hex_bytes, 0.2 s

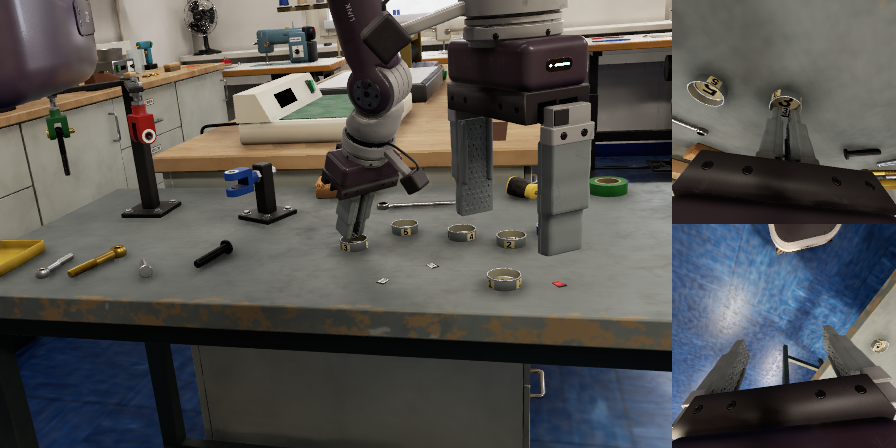R 115 152 463, 0 100 0, -35 0 94, 94. L -4 300 919, -22 91 35, -84 0 -55, 10. Camera 333, -2 31 95, 100 8 0

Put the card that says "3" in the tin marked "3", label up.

8008008008008008000008157FC82C800800800FEE
